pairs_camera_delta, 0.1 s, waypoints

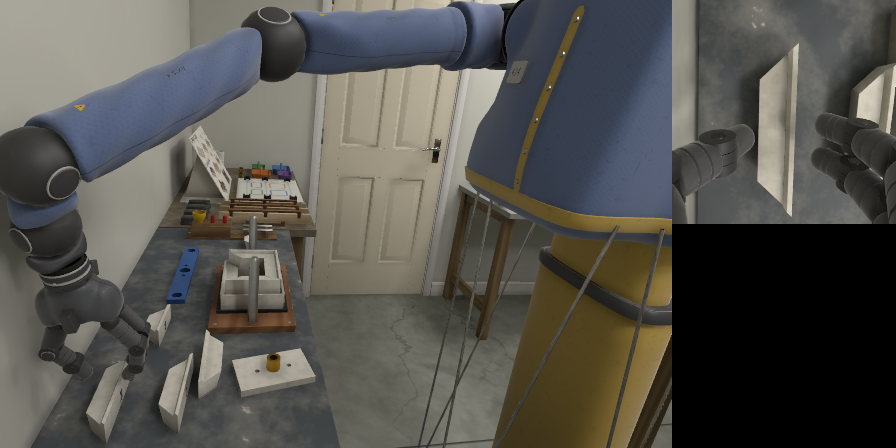R -368 226 689, 0 85 53, 98 -10 15, 47, tips 0 -36 176, 15 34 178, -15 34 178. Camera 551, 9 -94 -33

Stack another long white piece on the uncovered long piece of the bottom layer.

position x=-1 y=+4 z=+1 thumb thumb_x=+0 thumb_y=+0 thumb_z=+0 index index_x=+0 index_y=+0 index_z=+0 middle middle_x=+0 middle_y=+0 middle_z=+0
